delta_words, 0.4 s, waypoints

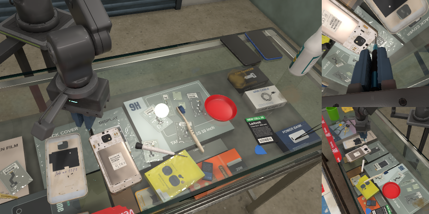R -110 443 305, 1 100 0, -98 1 20, 10. Camera 537, 8 79 61, 99 -10 0

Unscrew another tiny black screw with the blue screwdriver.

R left 1 up 2 cw 56 close 9
